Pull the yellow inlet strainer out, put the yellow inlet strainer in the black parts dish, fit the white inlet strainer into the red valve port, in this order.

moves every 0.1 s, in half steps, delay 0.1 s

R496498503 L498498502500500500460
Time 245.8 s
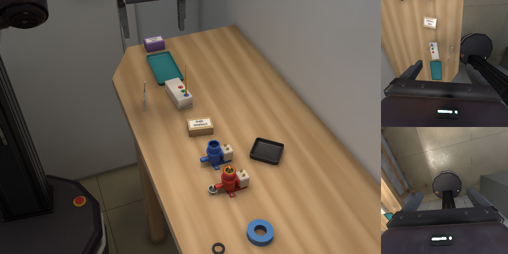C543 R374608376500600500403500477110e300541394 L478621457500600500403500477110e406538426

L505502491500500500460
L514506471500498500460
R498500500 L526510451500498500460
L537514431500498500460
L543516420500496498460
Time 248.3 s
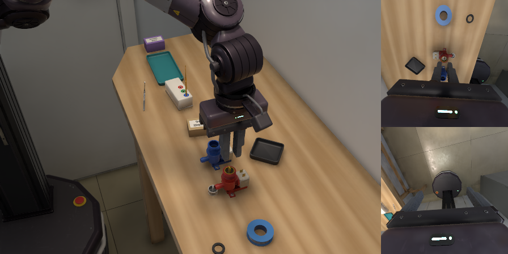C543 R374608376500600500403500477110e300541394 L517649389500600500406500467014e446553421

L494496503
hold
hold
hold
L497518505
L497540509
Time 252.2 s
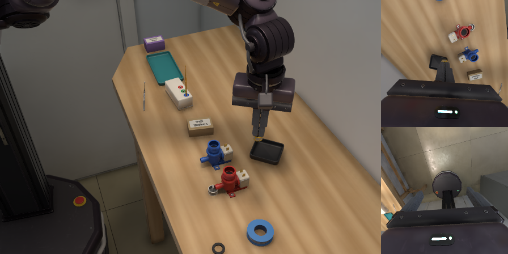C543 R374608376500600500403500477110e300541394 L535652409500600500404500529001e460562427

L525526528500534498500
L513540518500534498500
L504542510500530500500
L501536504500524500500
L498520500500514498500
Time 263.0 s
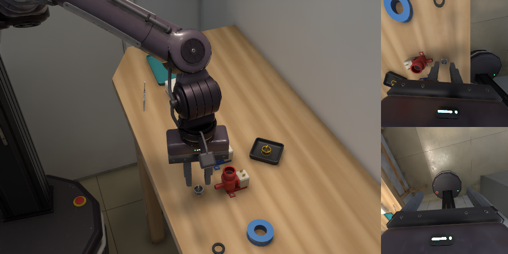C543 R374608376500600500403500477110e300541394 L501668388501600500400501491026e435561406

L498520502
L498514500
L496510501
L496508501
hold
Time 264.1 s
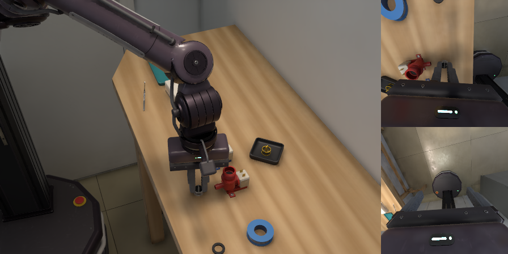C543 R374608376500600500403500477110e300541394 L501672388500600500400500491013e436563406

hold
hold
hold
hold
L496484503500496500500
L496464503500492500500
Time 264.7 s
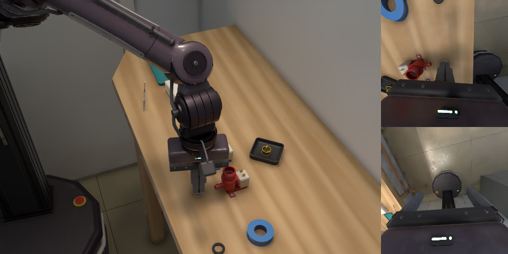C543 R374608376500600500403500477110e300541394 L501672388500600500400500491001e436563406

L498436502500488500500
L500418502500484500500
L511422504500484500500
L528442508500486500500
L552470510500486500500
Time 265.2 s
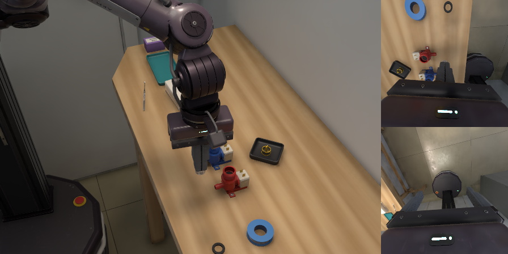C543 R373607377500600500403500477110e300541394 L504653388500600500403500477001e435554413

L566490509500484500500e562512530
L556506509500486500500e555512527
L532514507500492500500e537514514
L511514504500496498500
L500510500
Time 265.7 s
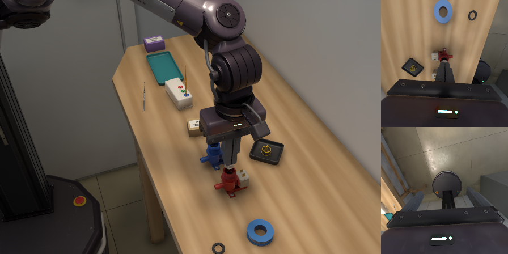C543 R374608377500600500403500477110e300541394 L517655390500600500406500467001e446556418

L496504499
hold
hold
hold
L498502502
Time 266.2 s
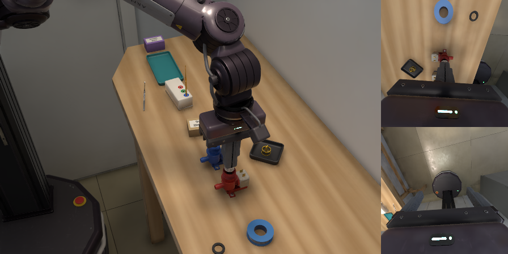C543 R374608376500600500403500477110e300541395 L517656390500600500406500467001e446557418

L496506503
L496508503
L498508502
L498508500
L496508501
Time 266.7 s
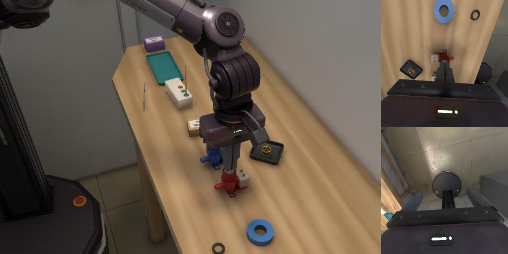C543 R374608376500600500403500477110e300541395 L517658390500600500406500467001e447557417

hold
hold
L496500503
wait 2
L498504502
L498508502
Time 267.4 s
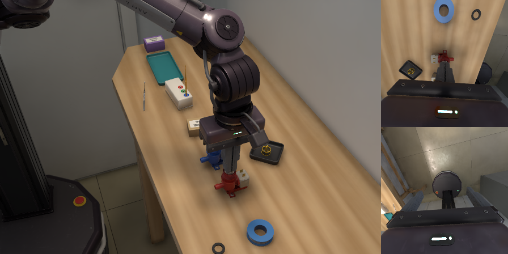C543 R374608376500600500403500477110e300541394 L517659390500600500406500467001e447558417

L498512502
L498514502
hold
hold
L496502503
L496498503
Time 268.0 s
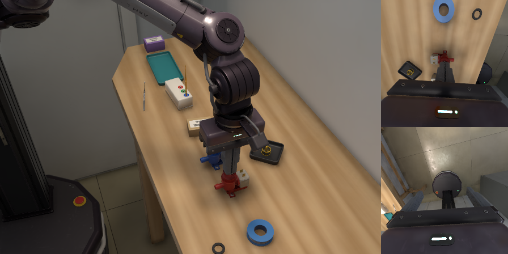C543 R374608376500600500403500477110e300541395 L517661390500600500406500467001e448559417

hold
L496496503
hold
hold
L496496503500500500535
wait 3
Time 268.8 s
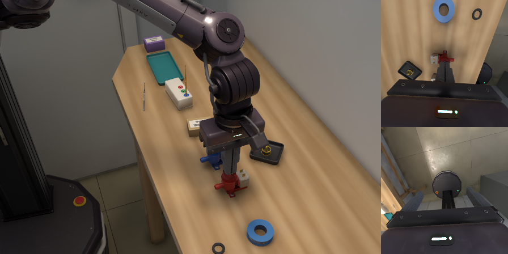C543 R374608376500600500403500477110e300541395 L517661390500600500406500467001e447559417

L498496500
hold
hold
hold
L496492503
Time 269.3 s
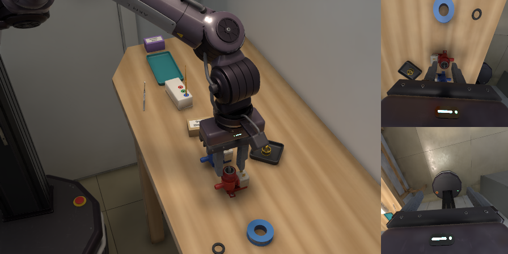C543 R374608376500600500403500477110e300541395 L517660390500600500406500467036e447559417

L496482503
L494464503
L489446508
L482434513e480462526
L473428519e473456531
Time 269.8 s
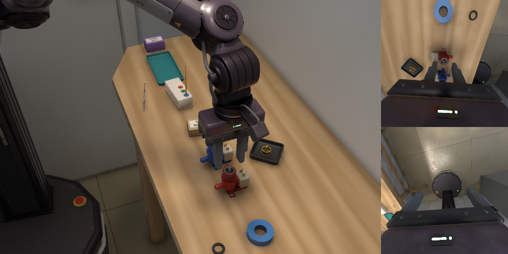C543 R374608376500600500403500477110e300541395 L516652391500600500406500467036e443552421

L473434519
L478452516
L487474508
hold
hold
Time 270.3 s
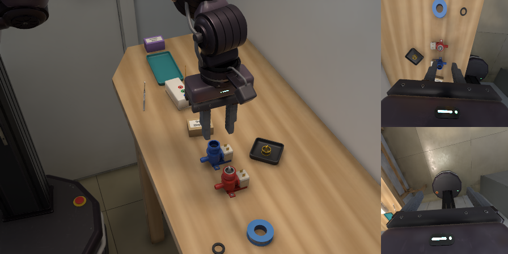C543 R374608377500600500403500477110e300541395 L510639394500600500406500467036e438545425

L496498503
hold
hold
hold
L498498500
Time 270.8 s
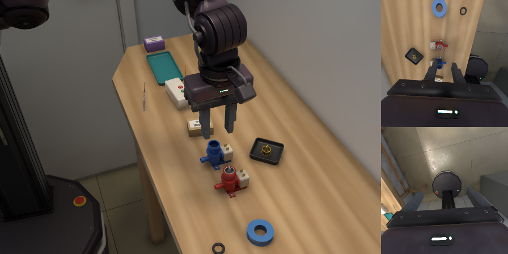C543 R374608376500600500403500477110e300541395 L510639394500600500406500467036e437545425

hold
hold
hold
hold
hold
